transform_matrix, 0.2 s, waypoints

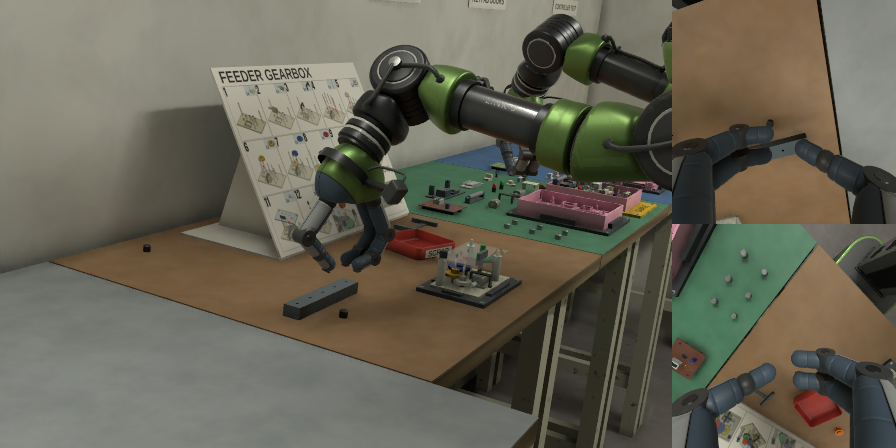R 404 -289 118, 0 0 -100, -71 70 0, 15, tips 0 -16 130, 12 15 131, -12 15 130. L 421 254 67, 1 1 -100, 36 93 2, 20, tips 0 19 130, 12 -18 131, -12 -18 131. Base. Camera -87 1169 391, 48 -84 -25, -86 -51 9
right matrix: -0.705 -0.709 -0.001 0.404 -0.709 0.705 -0.001 -0.289 0.001 0.000 -1.000 0.118; gripper: 0.015; thumb: 0.000 -0.016 0.130; index: 0.012 0.015 0.131; middle: -0.012 0.015 0.130
left matrix: -0.933 0.360 0.014 0.421 0.361 0.933 0.014 0.254 -0.008 0.019 -1.000 0.067; gripper: 0.020; thumb: 0.000 0.019 0.130; index: 0.012 -0.018 0.131; middle: -0.012 -0.018 0.131
base: 0.000 0.000 0.000

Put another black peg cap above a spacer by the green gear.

right matrix: -0.705 -0.709 0.000 0.404 -0.709 0.705 -0.005 -0.289 0.003 -0.003 -1.000 0.118; thumb: 0.000 -0.017 0.130
left matrix: -0.933 0.359 0.016 0.420 0.359 0.933 0.012 0.242 -0.010 0.017 -1.000 0.054; gripper: 0.021; middle: -0.012 -0.019 0.131
